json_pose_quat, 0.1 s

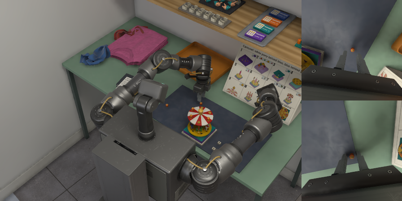R 673 -269 21, 0 0 -100, 100 -9 0, 30. L 652 113 66, 0 0 -100, 100 5 -1, 30. Base. Camera -653 -635 1566, 53 46 -71, 61 -79 -5
{"right": {"position": [0.673, -0.269, 0.021], "rotation": [0.000, -0.739, -0.674, -0.001], "gripper": 0.030}, "left": {"position": [0.652, 0.113, 0.066], "rotation": [0.002, -0.688, -0.726, 0.002], "gripper": 0.030}, "base": [0.000, 0.000, 0.000]}

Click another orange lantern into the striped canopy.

{"left": {"position": [0.654, 0.114, 0.054], "rotation": [-0.001, -0.688, -0.726, -0.001]}}
